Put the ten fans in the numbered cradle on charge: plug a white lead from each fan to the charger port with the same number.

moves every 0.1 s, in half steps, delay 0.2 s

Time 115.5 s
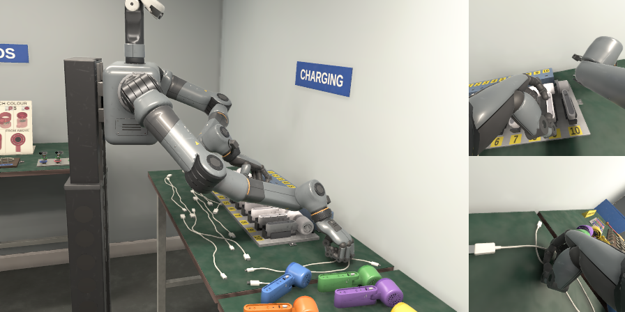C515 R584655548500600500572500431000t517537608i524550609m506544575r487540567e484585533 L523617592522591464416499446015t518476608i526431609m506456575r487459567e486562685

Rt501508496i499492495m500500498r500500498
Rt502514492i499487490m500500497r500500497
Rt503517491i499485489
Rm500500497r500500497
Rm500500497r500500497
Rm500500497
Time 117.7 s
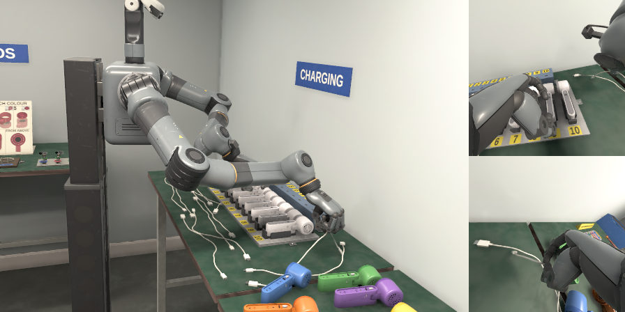C515 R573628544500600501584501446000t517538608i524550609m506545563r486543556e473575511 L523617592522591464416499446015t518476608i526431609m506456575r487459567e486562685

R504394502502482502500
R504394502502484500500
R502400502500484500500
R502406500500484500500e507456487
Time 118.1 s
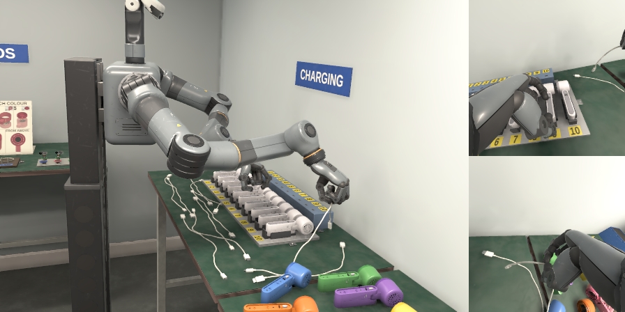C515 R575602545500600502591501458000t517538608i524550609m506545563r486543556e475563506 L523617592522591464416499446015t518476608i526431609m506456575r487459567e486562685

R502422500502488500500
R502446500502492500500
R500472500500494502500
hold
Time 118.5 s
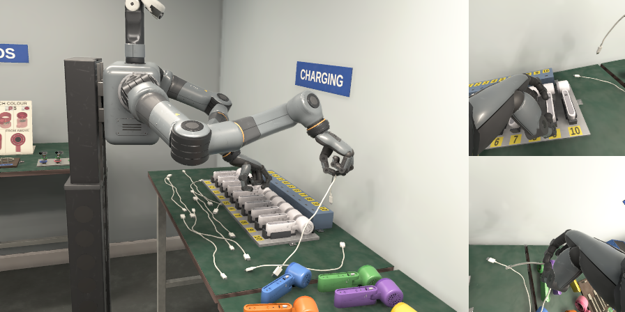C515 R575585545500600503594501467000t517538608i524550609m506545563r486543556e476557504 L523617592522591464416499446015t518476608i526431609m506456575r487459567e486562685

R500500500500500500500
hold
hold
hold
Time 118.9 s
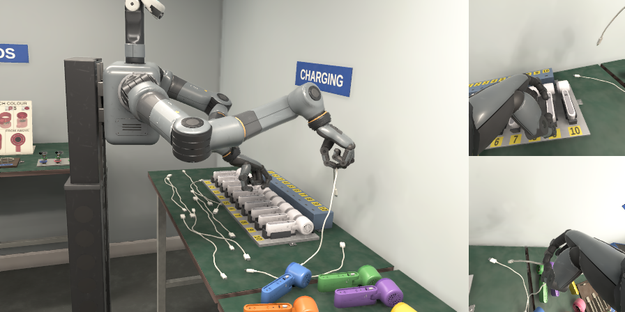C515 R575582545500600503595501469000t517538608i524550609m506545563r486543556e476556504 L523617592522591464416499446015t518476608i526431609m506456575r487459567e486562685

hold
hold
hold
hold
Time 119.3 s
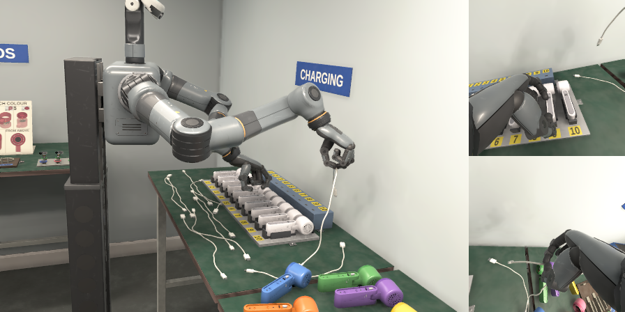C515 R575582545500600503595501469000t517538608i524550609m506545563r486543556e476556504 L523617592522591464416499446015t518476608i526431609m506456575r487459567e486562685

hold
hold
hold
hold
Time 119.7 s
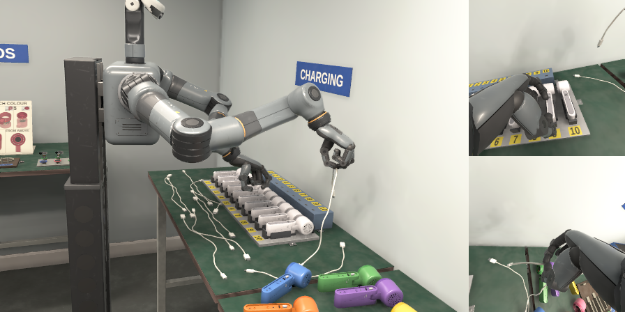C515 R575582545500600503595501469000t517538608i524550609m506545563r486543556e476556504 L523617592522591464416499446015t518476608i526431609m506456575r487459567e486562685

hold
hold
hold
R483500493500492500500 L497500508
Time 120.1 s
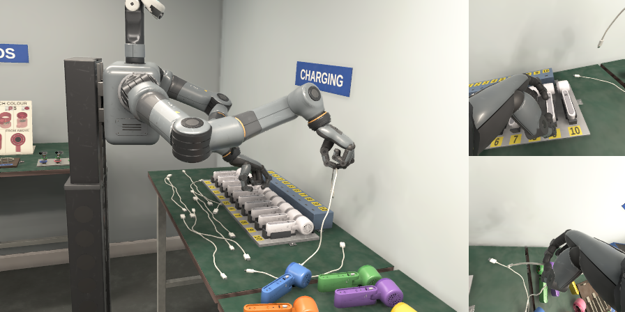C515 R575582545500600503595501469000t517538608i524550609m506545563r486543556e476556504 L523617592522591464416499446015t518476608i526431609m506456575r487459567e486562685

R465504487502482500500 L494500519
R446506479504472500500 L487500533
R431506474504464500500 L482500548e490492545
R427508472502462500500 L479500554e486490551
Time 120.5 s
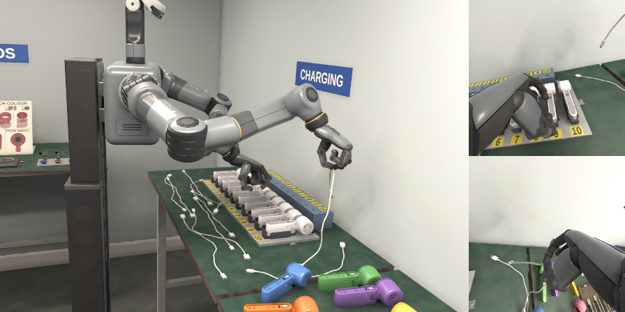C515 R570583543499600504597502478000t517538608i524550609m506545563r486543556e468553498 L522617595522591464416499446015t518476608i526431609m506456575r487459567e485562689

R427510474502460502500 L481500554e484490552
R430512476504462502500 L484500548e484492544
R432514476504462502500 L489500537e487494533
R434514482502462502500 L492502525e490496523
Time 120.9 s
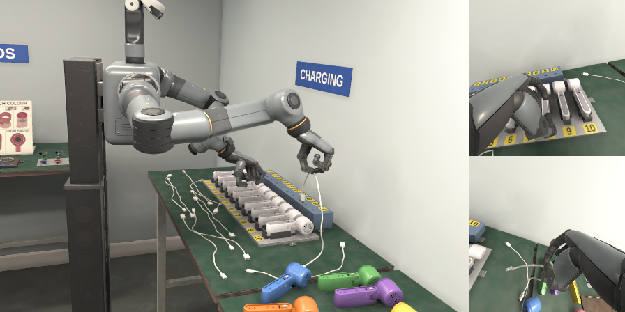C515 R555585537498600506600502507000t517538608i524550609m506545563r486543556e449548491 L518617606522591464416499446015t517476608i526431609m506456575r487459567e482560700

R437510491502462502500 L493502515
R442508503502462504500
R445508511502462504500
R447506519502462504500
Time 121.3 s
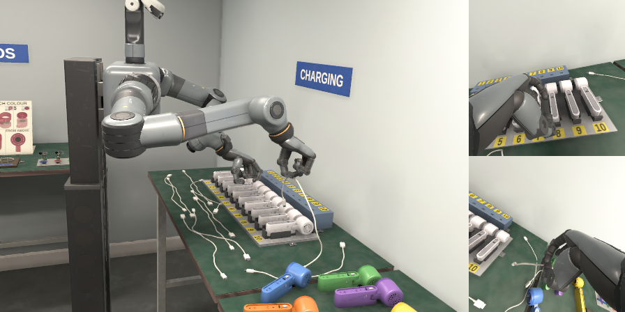C515 R542587535496600507595501532000t517538608i524550609m506545563r486543556e439552490 L516617611522591464416499446015t517476608i526431609m506456575r487459567e480559704

R450504522502462504500
R450502526502462504500
R452502528502462504500
R452500530502462504500
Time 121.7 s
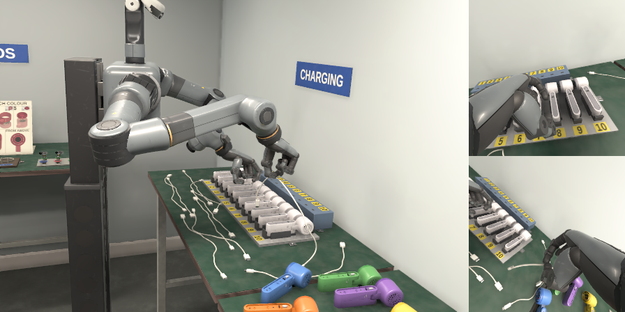C515 R529588539492599507580502560000t517538608i524550609m506545563r486543556e432558491 L516617611522591464416499446015t517476608i526431609m506456575r487459567e480559704

R453500532503462506500
R455500534500462504500
R455500536500460504500
R455500538502460504500
